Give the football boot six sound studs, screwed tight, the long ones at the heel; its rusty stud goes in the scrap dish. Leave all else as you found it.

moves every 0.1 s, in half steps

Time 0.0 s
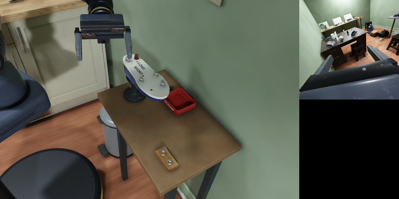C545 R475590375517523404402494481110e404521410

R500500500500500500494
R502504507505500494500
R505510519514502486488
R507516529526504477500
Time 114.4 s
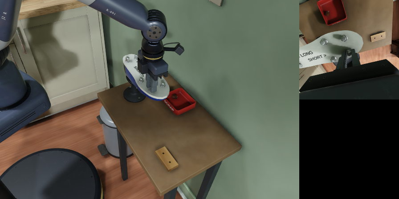C545 R505644407500600500552500415022e436537404

hold
hold
R497498500501486498500
R499498502501446498500
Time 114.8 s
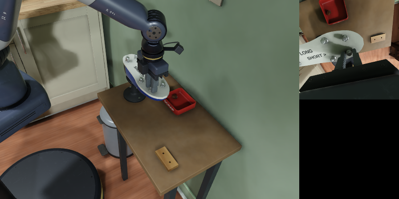C545 R505644407500600500560500420023e436537404

R500498503500410500500
R500500503500394500500
R497500500498392499500
R498500499498392499500
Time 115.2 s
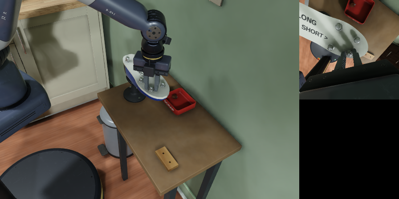C545 R505644407501600500599499486023e436537404

R498498499500394500500
R498498499500396500500
R498498499498394499500
R499498502498392499500
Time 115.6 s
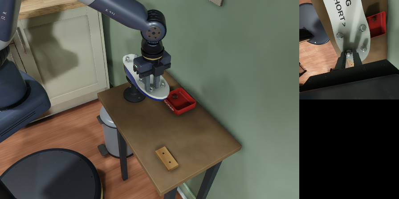C545 R505644407501600500579499562023e435536404

R499500502498392499500
R500500500497394500500
R498498499497394500500
R498498499500392500500
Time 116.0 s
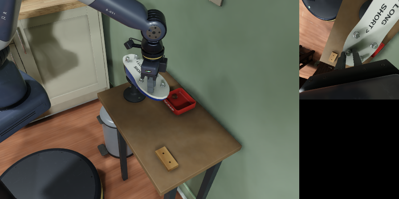C545 R505644407501600500510500599023e436536404

R498498499500394500500
R500500500498394499500
R499500502498392499500
R497498500497396500500
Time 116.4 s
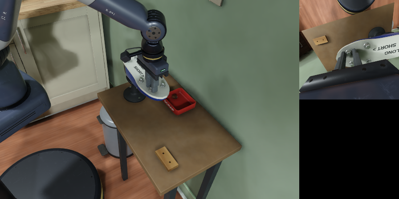C545 R505644407501600501435500576023e436536404

R497498500497394500500
R500498500500394500500
R500500500500394500500
R498500499498394499500
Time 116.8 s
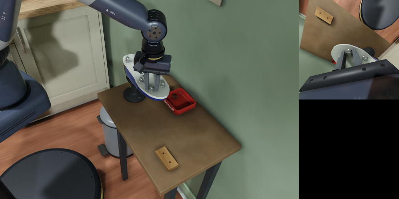C545 R505644407500600501400500507023e436537404

R497498500498394499500
R497498500498392499500
R500498500498392499500
R500498500498394499500
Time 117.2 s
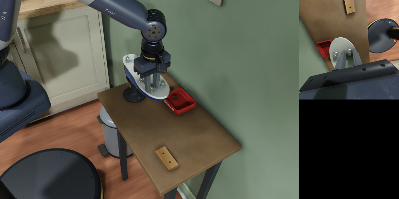C545 R505643407501600500426501433023e435536404

R498500499500404500500
R497500500500446500500
R498498499500484500500
hold
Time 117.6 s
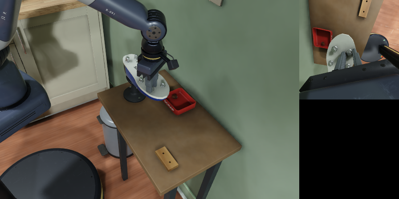C545 R505643407500600501453501412023e436536404

R500500500500500500500
R499500502500500500477
hold
hold
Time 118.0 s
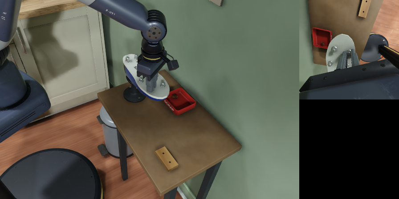C545 R505644407500600501453500412014e436537404

hold
R500498503500514500500
R500498503500554500500
R500498503501590498500
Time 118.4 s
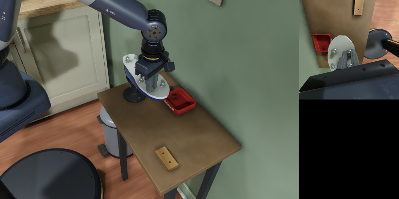C545 R505644407500600500439500421014e436537404

R500498503501606498500
R500498503503608500500
R500498503503608500500
R500498503503606500500
